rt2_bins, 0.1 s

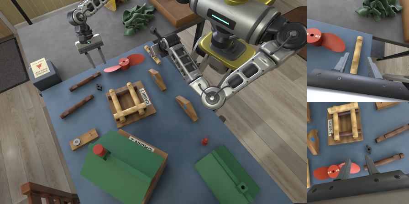R 481 -352 115, 13 48 -87, 96 -26 0, 42. L 208 -250 66, -13 -61 -78, -98 21 0, 52. Base. Camera 673 261 771, -31 -37 -88, -72 69 -4

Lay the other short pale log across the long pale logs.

0 128 128 128 128 128 128 158 128 124 120 128 128 128 134 128 128 128
